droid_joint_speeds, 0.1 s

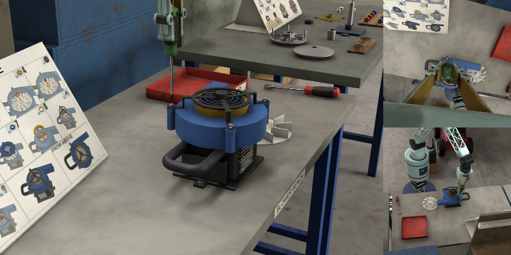R joints 3 31 90 0 60 22, 829 -48 325, 0 0 -100, -42 -91 0, 30. Torso joints 104. Base. Camera 817 1106 603, -3 -92 -40, -100 3 0

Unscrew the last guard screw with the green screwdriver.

[0.00, -0.01, 0.03, 0.00, -0.02, 1.53, 1.00, 0.000, 0.000, 0.000, 0.00]
